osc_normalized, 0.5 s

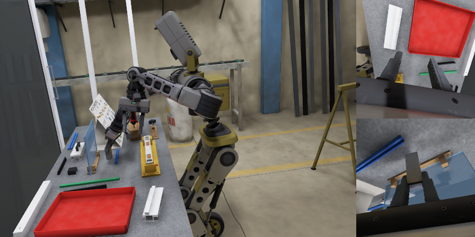R 521 4 839, 47 -16 -87, 33 94 1, 24. L 364 402 1062, 20 13 -97, 97 -19 18, 50. Base. Camera 312 1485 1436, -11 -95 -31, -99 14 -8

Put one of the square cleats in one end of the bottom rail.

[-0.624, 0.384, 0.151, -0.003, 0.003, 0.269, 1.00, 0.000, 0.000, 0.000, 0.009, -0.009, 0.000, 0.09, 0.000, 0.000, 0.000]
